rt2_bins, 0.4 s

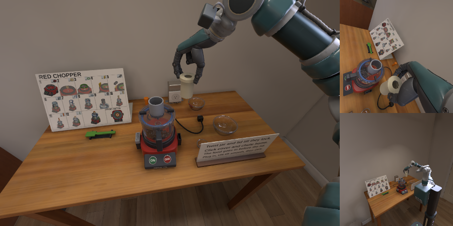R 518 -129 361, 1 0 -100, 77 64 0, 45, tips 16 15 124, 24 75 125, 5 76 125, -10 42 56, -22 41 51. Base. Camera 136 -17 556, 74 -11 -67, -15 -99 0

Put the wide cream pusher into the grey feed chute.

0 128 196 129 129 128 149 174 128 128 128 128 128 128 128 128 128 128 128 128 128 128 128 128 128 128
